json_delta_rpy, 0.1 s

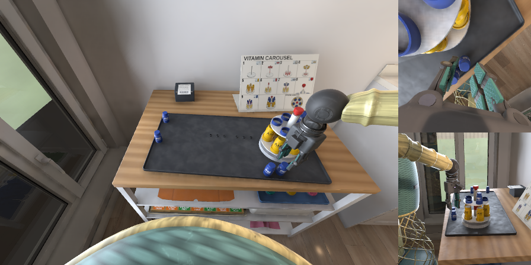R 536 -193 901, 0 0 -100, -75 -67 0, 38. Camera 128 23 1371, 67 20 -71, 29 -96 0

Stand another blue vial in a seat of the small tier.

{"arm": {"position": {"x": -0.1, "y": -0.2, "z": -8.4}}}
